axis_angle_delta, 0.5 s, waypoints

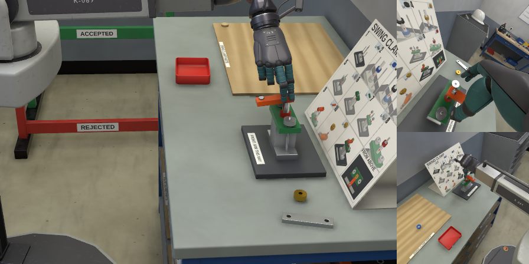R 705 -83 1036, 19 3 -98, 16 -99 0, 73, tips 15 3 122, 24 92 122, 7 90 123, -9 32 78, -18 32 70. Camera 589 -1377 1661, -5 86 -50, 100 7 3

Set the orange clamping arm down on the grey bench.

position: 0.0 0.0 -1.2; gripper: 4.5; thumb: 0.0 1.4 0.0; index: 0.0 -1.5 0.1; middle: 0.0 -1.4 0.0; ring: 0.0 0.0 -0.1; little: 0.1 0.0 0.0
